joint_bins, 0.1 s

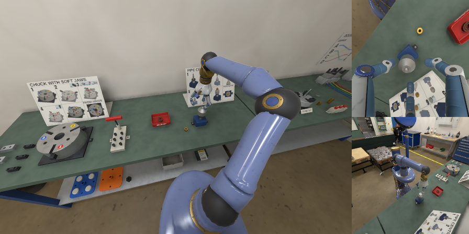R joints 50 40 72 81 -38 85 -3, 547 -57 201, 1 -1 -100, 91 40 1, 68, tips 0 -42 147, 37 21 146, -36 21 146. Torso joints 462. Base. Head -5 47. Camera 20 143 666, 68 -6 -73, -9 -100 0

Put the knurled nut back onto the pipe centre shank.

129 125 133 138 129 124 123 123 128 128 128 128 128 128 128 128 128 128 128 128 128 128 128
